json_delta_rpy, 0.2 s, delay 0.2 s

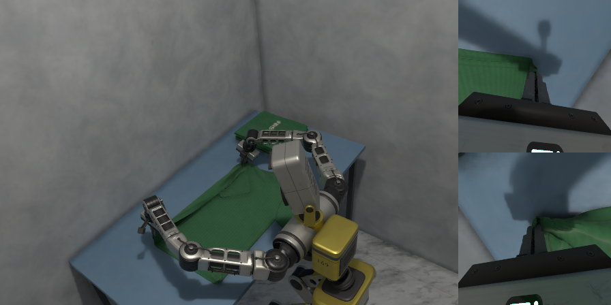R 620 -312 33, 39 0 -92, -92 0 -39, 3. L 618 314 87, 26 0 -97, 97 -1 26, 3. Base. Camera -506 918 1404, 56 -56 -61, -77 -63 -13

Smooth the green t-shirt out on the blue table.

{"right": {"grip": 0.01}, "left": {"position": {"x": -10.6, "y": 0.0, "z": -8.7}, "rotation": {"roll": 0.0, "pitch": 3.2, "yaw": 0.0}, "grip": 0.00}}
